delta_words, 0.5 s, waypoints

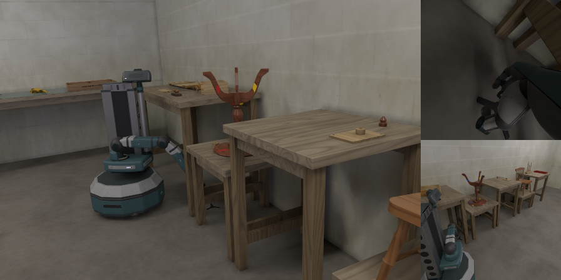R -64 1132 2379, 0 100 0, 100 0 -6, 27, tips 16 18 106, 16 76 108, 6 44 74. Base. Camera 1154, -2 26 97, 100 6 0

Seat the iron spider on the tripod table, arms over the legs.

R right 4 down 24 near 12 tipaway 0 open 1t500500501i500500500m500500500 B499500500
